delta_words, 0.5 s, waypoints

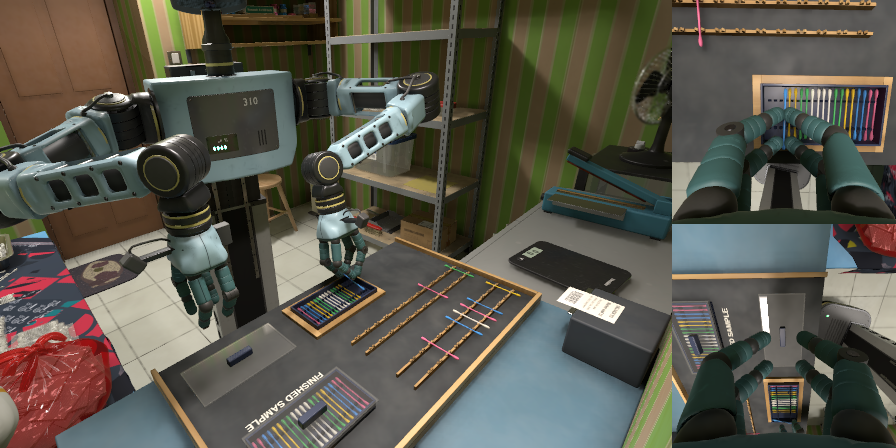R -206 347 455, 0 100 0, -68 0 73, 26, tips 19 -21 131, 19 21 131, -19 21 131, -19 -21 131. L 7 428 670, 20 96 -21, -72 0 -69, 0, tips 19 6 131, 19 -7 131, -19 -8 131, -19 8 131. Base. Camera 492, -2 43 90, 100 4 0

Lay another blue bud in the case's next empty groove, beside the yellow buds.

R right 0 open 1t500500500i500500500m500500500r500500500 L right 1 down 17 near 1 ccw 1 tipleft 1t500498499i500504499m500505498r500495498 B500500500
